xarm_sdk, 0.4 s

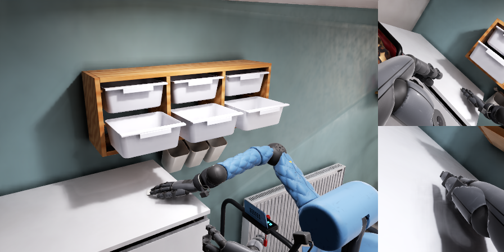R 601 -243 1176, 30 5 -95, 95 -15 29, 28, tips 58 103 74, 33 143 97, 6 152 102, -22 144 97. L 347 111 1373, 16 -95 -27, -99 -16 -2, 96, tips 17 13 122, 29 -106 123, 6 -107 125, -18 -107 121. Camera 318 675 1827, 22 -92 -32, -97 -24 0
right.set_servo_cartesian([601.0, -243.2, 1176.1, 163.2, -5.0, 82.8])
right.set_gripper_position(244)
right.move_thumb(58.2, 103.2, 73.9)
right.move_index(33.3, 142.8, 96.7)
right.move_middle(5.6, 151.6, 102.0)
right.move_ring(-21.9, 144.2, 96.7)
left.set_servo_cartesian([347.3, 111.2, 1373.0, -175.2, -74.0, -85.7])
left.set_gripper_position(850)
left.move_thumb(16.8, 12.6, 122.0)
left.move_index(29.1, -105.9, 123.5)
left.move_middle(5.6, -106.9, 124.6)
left.move_ring(-18.0, -107.0, 121.0)

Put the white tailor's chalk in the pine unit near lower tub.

right.set_servo_cartesian([540.7, -232.7, 1173.1, 164.5, -5.1, 82.8])
right.set_gripper_position(218)
right.move_thumb(57.0, 103.3, 74.2)
right.move_index(33.7, 142.7, 96.7)
right.move_middle(5.6, 145.9, 108.1)
right.move_ring(-22.3, 144.0, 96.9)
left.set_servo_cartesian([347.4, 111.3, 1372.8, -175.0, -74.0, -85.9])
